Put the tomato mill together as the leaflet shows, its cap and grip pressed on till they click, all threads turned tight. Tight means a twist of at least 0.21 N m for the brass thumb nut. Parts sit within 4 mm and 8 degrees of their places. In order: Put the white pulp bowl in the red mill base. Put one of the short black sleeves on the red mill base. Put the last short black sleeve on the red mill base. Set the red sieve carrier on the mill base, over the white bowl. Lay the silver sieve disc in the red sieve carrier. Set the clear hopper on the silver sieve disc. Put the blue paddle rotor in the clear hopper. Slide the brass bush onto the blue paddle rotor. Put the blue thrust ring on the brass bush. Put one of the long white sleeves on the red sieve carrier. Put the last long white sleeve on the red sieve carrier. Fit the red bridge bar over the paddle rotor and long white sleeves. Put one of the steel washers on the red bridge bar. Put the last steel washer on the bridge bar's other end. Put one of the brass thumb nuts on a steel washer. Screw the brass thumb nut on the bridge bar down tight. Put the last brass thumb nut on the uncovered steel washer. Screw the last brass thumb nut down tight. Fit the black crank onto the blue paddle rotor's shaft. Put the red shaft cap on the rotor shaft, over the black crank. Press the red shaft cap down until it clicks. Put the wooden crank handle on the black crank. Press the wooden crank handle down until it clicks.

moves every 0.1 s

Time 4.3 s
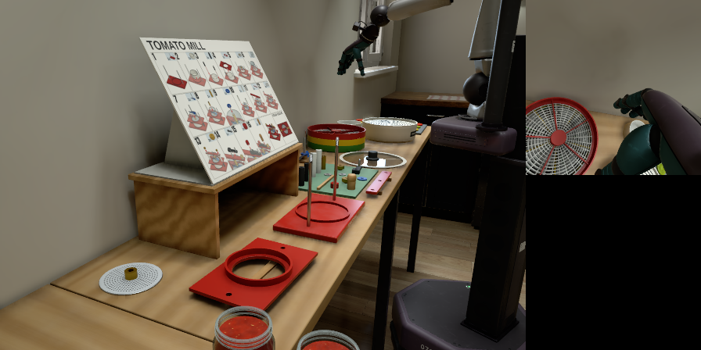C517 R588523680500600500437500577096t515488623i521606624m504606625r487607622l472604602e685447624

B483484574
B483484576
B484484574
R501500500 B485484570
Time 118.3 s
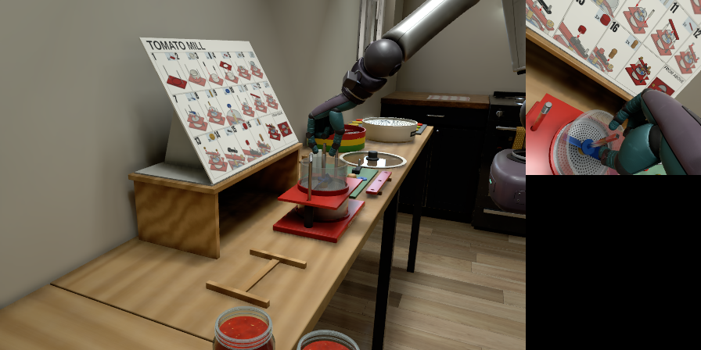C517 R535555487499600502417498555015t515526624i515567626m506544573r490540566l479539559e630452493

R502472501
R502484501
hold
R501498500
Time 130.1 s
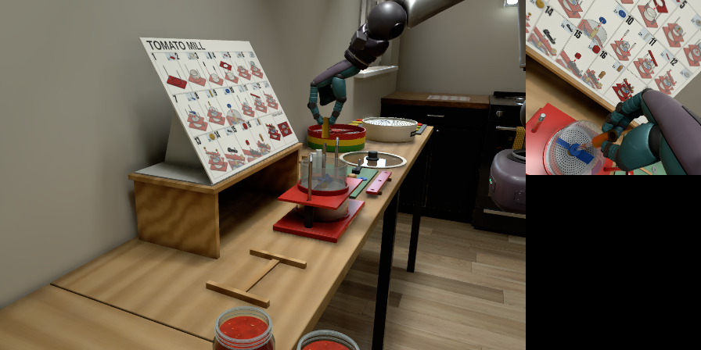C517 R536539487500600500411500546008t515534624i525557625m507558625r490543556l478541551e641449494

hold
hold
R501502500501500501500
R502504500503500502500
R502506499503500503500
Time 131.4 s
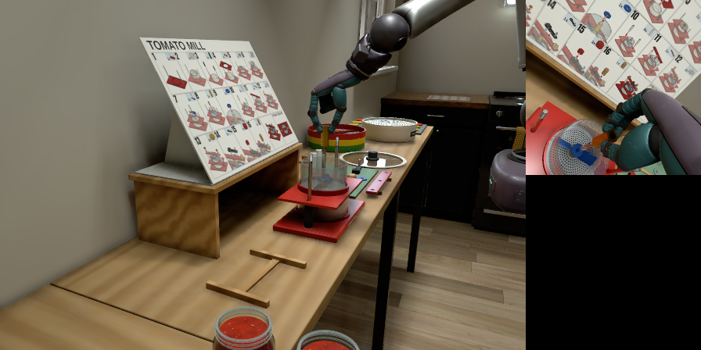C517 R536543487497600503411496546008t516534624i524558626m507557625r490543556l478541551e639450494

hold
hold
R502513501
R501527501
R501540500
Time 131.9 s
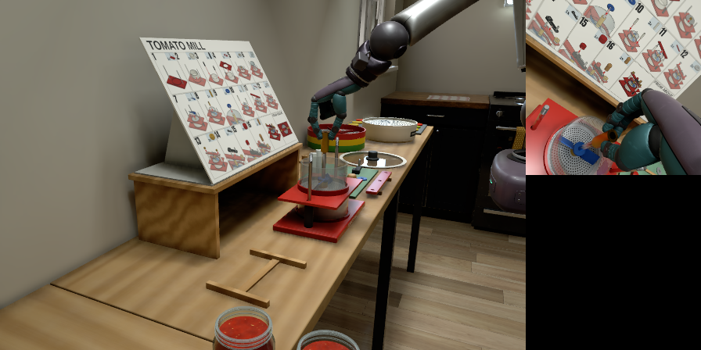C517 R536549487497600503411496546008t516534624i524558626m507557625r490543556l478541551e637450494

R501543500
R502538500
R502530500e479509507
R502518500
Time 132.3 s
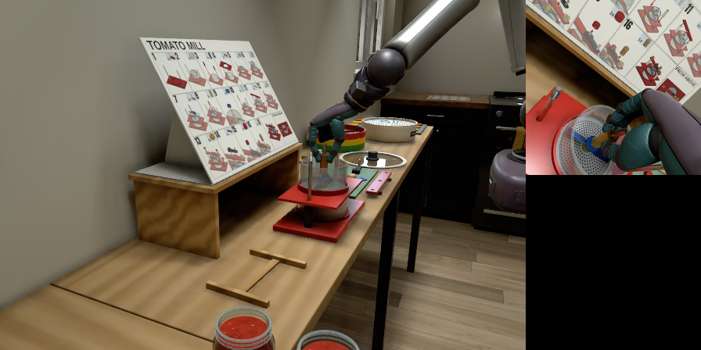C517 R536562487497600503411496546008t516534624i524558626m507557625r490543556l478541551e628453497

hold
hold
hold
hold
Rt501507498i499495498m500498499
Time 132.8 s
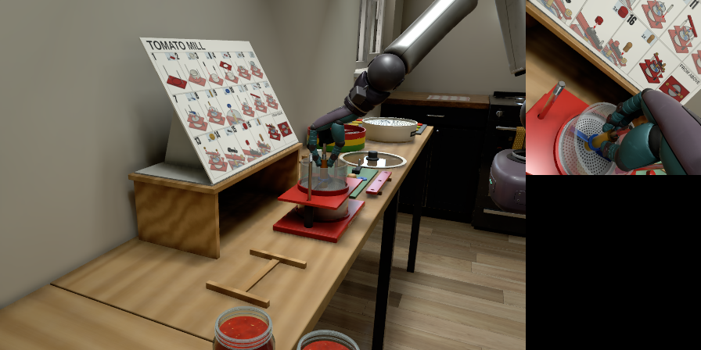C517 R536563487497600503411496546008t516534624i524558626m507557625r490543556l478541551e627454498

Rt500501500i500499500m500499500
Rt500498500i500502500m500502500
Rt500496500i500504500m500504500
Rt500490500i500512500m500512500r500499502l500499501
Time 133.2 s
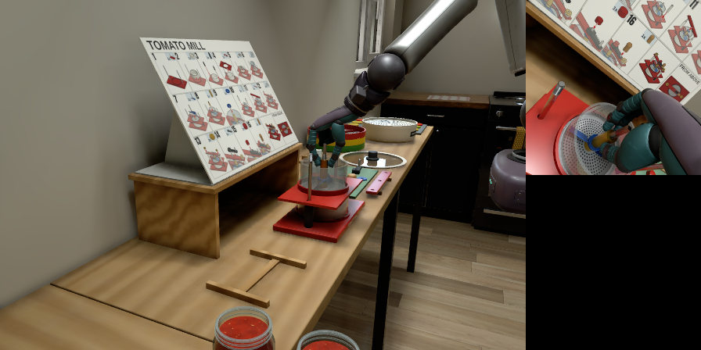C517 R536563487497600503411496546015t515531624i524561626m507561625r490543556l478541551e627454498

Rt500489500i500513500m500513500r500500504l501497503
Rt500494500i500508500m500508500r500499504l501498505
Rr501497504
Ri500499500r500498504
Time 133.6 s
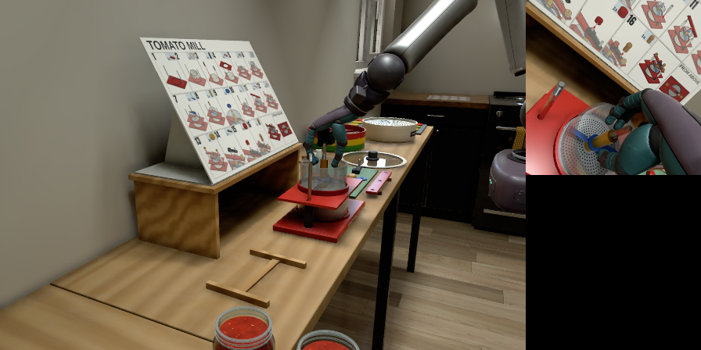C517 R536563487497600503411496546034t515523624i524572626m507571625r490540562l479539556e627454498

Rr500499505l500500502
R502491501
R502477501l500500502
R501464500
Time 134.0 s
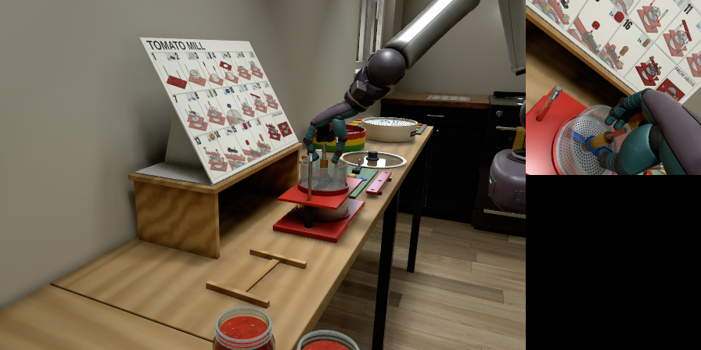C517 R536559487497600503411496546033t515523624i524571626m507571625r490540566l478539558e629453497

R501457500l501500502
R502464500
R501478500
R502491500
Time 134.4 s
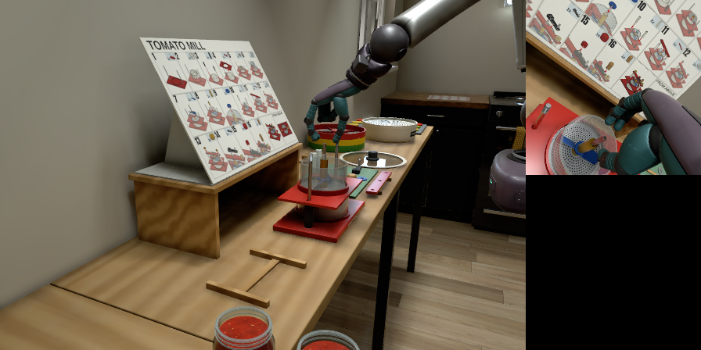C517 R536548487497600503411496546033t515523624i524571626m507571625r490540566l479539559e636450494

hold
hold
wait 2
Rt499496501i499505501m499496498
Rt499486502i497517502m498483487
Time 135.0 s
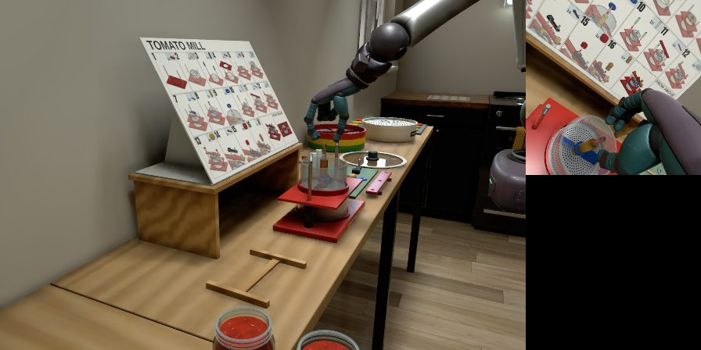C517 R536548487497600503411496546036t515520625i524574626m506568624r490540566l479539559e637450494

Rt500474501i496527500m499474469
Rt501471498i495528497m500478460
Rt501479496i494518496m501491469
Rm501499481
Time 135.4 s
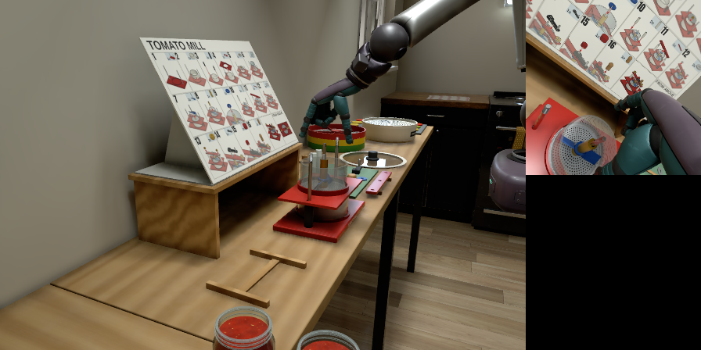C517 R536548487497600503411496546069t516490624i517605624m506543581r490540566l479539559e637450494

Rm501500491
hold
Rm500500498
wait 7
R509503515500504500500t500511502i500495502
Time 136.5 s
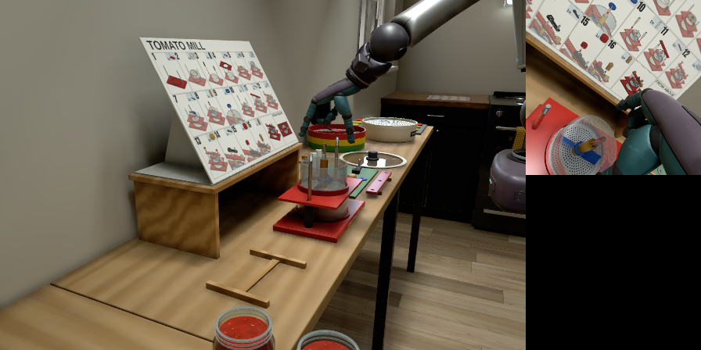C517 R536548487497600503411496546072t515488623i516606624m506544574r490540566l479539559e637450494

R517508528500508500500t500517500i500489502
R524512541500514500500t499517496i499489501
R527514544499519500500t499513490i499488496
R527514545499522500500t501512484i500489491e505499501
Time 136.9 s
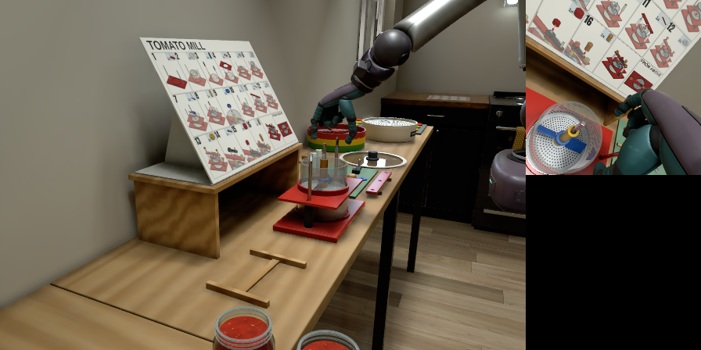C517 R542551498498600503418497557045t515508619i515592625m506544574r490540566l479539559e640449493

R527516545500523500500t501511487i501486483
R527518545500523500500t500506492i501489486
R526520544500523499500t500503497i500496492
R525522543499523499500t500502499i500497498
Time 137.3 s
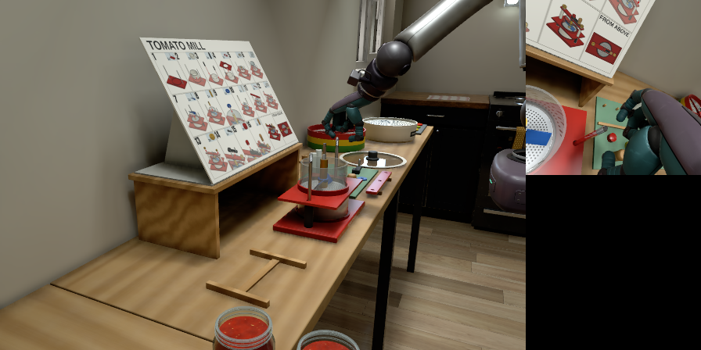C517 R551558513499600502437497577027t516518606i516577608m506544574r490540566l479539559e639450494

R525523542499524500500t500503499i500499499
R525524542500524500500t501507499i501495498m500500498r500500498l500500499
R525523542500523500500t500502500i500497499m500500499r500500499l500501500
R525523542500523500500t501504500i501494499m500500498r500500498l500501498
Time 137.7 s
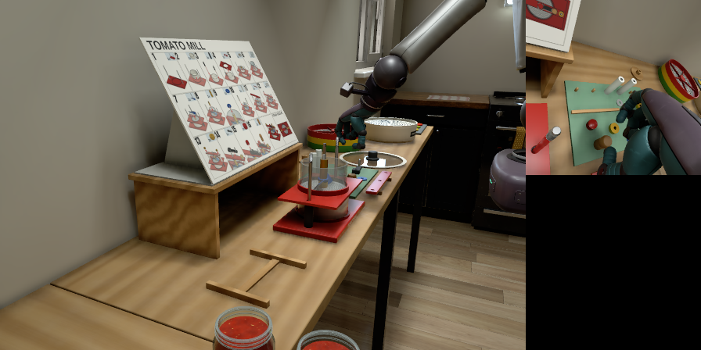C517 R559566528500600502461498592020t516523606i517573606m506544573r490540565l479539559e635451498

R525523542500523500500t500496501i500502501m500500501r500500501l500500501e486510520
R525524541500523500500
R524525541499523500500m500500502
R524525541499524500500t500499500
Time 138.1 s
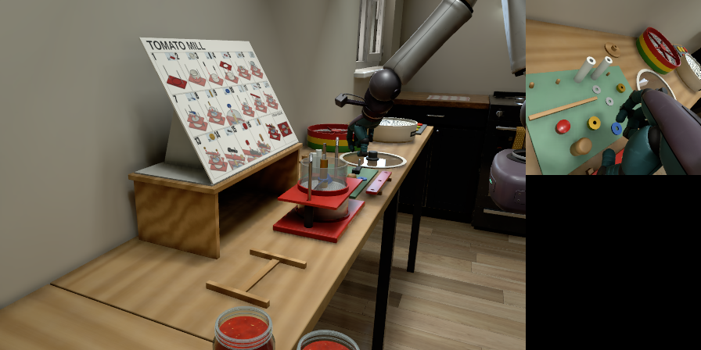C517 R568574542500600501487499599025t516519607i517574607m506544574r490540566l478539560e630455505

R523525540500524500500
R521526538500523500500
R519527535500521500500
R516528529500517500500e484520525
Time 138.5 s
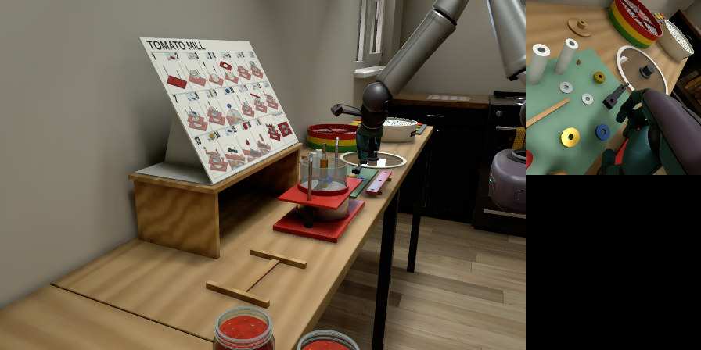C517 R575583555500600500515500599025t517519606i517575607m506544574r490540566l478539560e624461513

R513527522500512500500
R508519513500507501500
R504509506
hold
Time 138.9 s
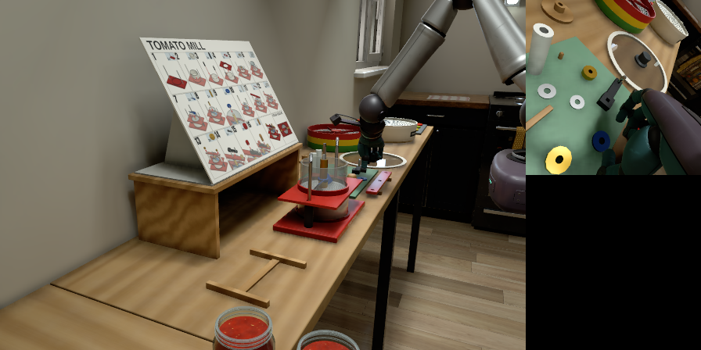C517 R578591561500600500526500597025t517520606i517575607m506544574r490540566l478539560e621466519

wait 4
R500500499
hold
hold
hold
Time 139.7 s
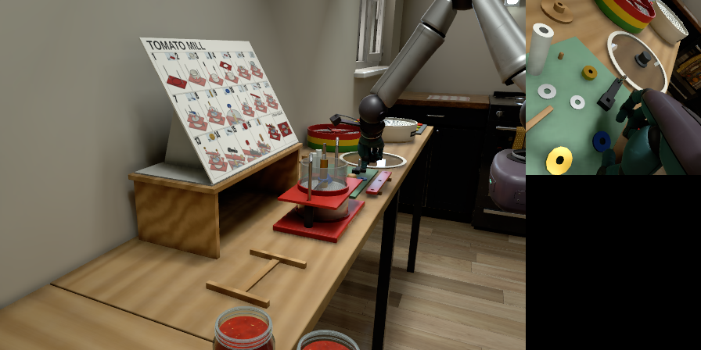C517 R578591561499600500526500597025t517520606i517575607m506544574r490540566l478539560e620466519

R501508499
R502517498500500499500
R502521498
R501519499
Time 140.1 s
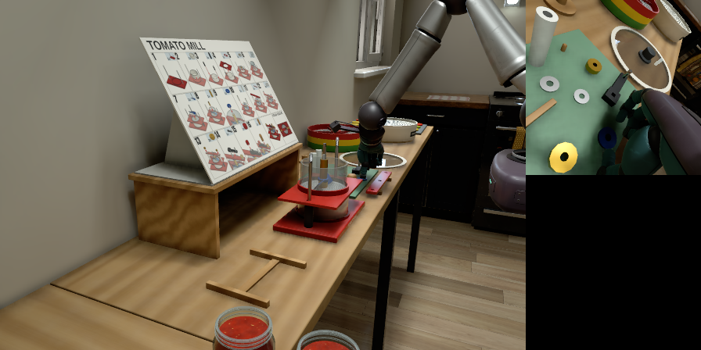C517 R578596561500600500526500597025t517519606i517575607m506544574r490540566l478539560e617468520

R501512499
hold
hold
hold
Rt500504500i500495500
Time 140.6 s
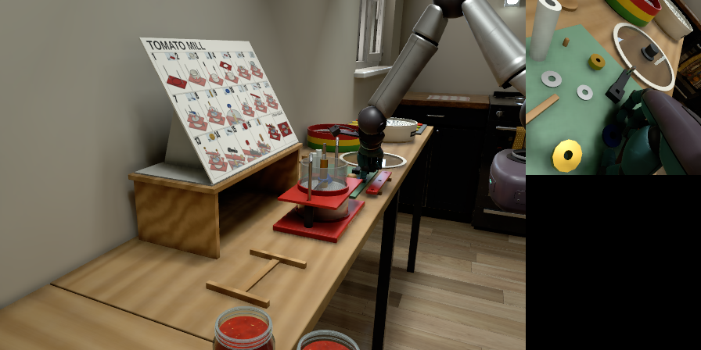C517 R578598561500600500526500597025t517519606i517575607m506544574r490540566l478539560e615470521

hold
hold
Ri500495500
Rt500502500
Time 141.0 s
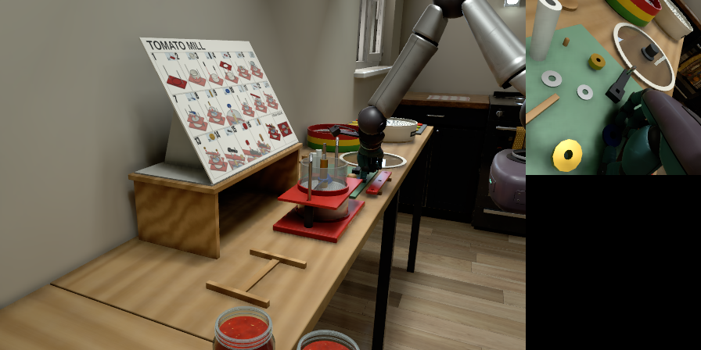C517 R578598560500600500526500597018t517523606i517569607m506544574r490540566l478539560e615470521

Rt501502500i501496501
Rt501503500i501496501
Rt501503500i501495500
Rt500504500i500495500
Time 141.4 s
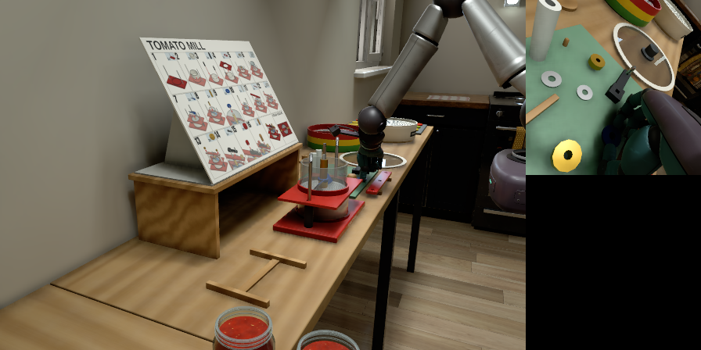C517 R578598561500600500526500597013t518526607i518565608m506544574r490540566l478539560e615470521

Rt500501499i500498499m500500499l500500499
Rt500503498i500497498m500500497r500500497l501500497
R501501500
Rt500504498i501495498m500500497r500500497
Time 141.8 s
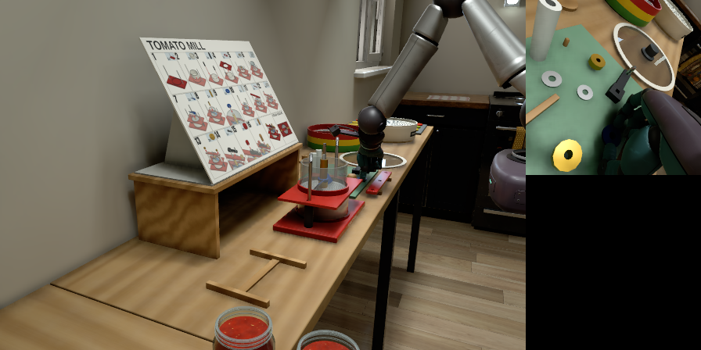C517 R578598560500600500526500597013t518527606i517565608m506544572r490540564l479539557e615470521

Ri501494498m500500497r500500497l501500498
hold
Rm500500497r500500497l500500498
hold
Rm500500497r500501498l500501498
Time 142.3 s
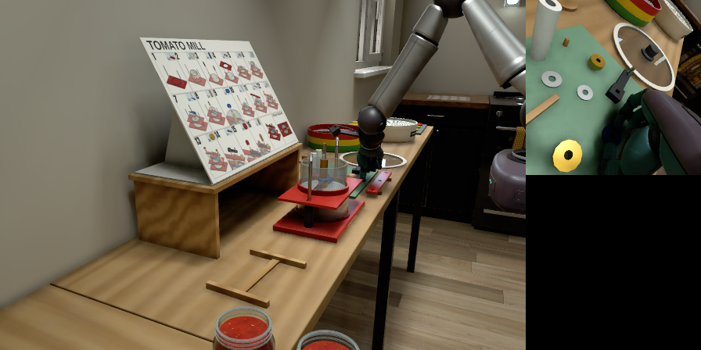C517 R578598561500600500526500597012t518527606i517565608m506544568r490540560l479539555e615470521

R500497499
R498484494500498500500
R495469487500495500500t499503499m500501498r500501499l500501499
R490458476500489500500
